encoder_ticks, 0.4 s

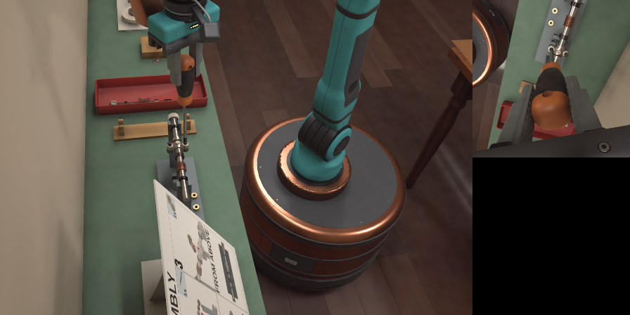R joints -22 1 76 0 103 91, 600 220 1177, 0 0 -100, 93 37 0, 31. Camera 783 827 1684, -29 -59 -75, -93 36 8
1796,2060,2909,2052,3222,3079,31

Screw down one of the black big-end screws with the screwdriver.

1795,2062,2902,2051,3230,2922,0
